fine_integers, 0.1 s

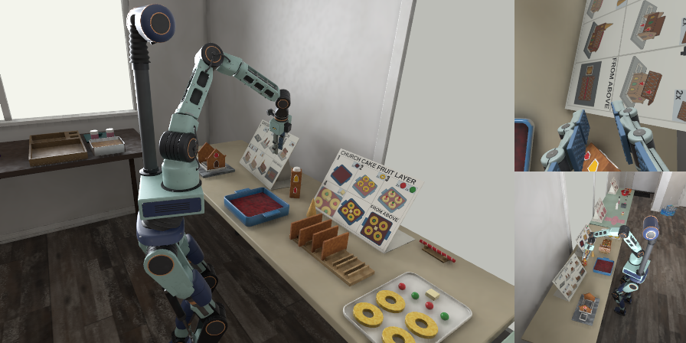R 513 288 230, 12 39 -91, 78 54 33, 30. Base. Camera -17 -1134 731, 27 88 -38, 96 -27 3
51272,28794,23047,-13385,-26887,-6304,3011,0,0,0

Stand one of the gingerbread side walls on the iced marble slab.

53048,24061,22831,-15400,-25571,-6903,3011,-3,3,0
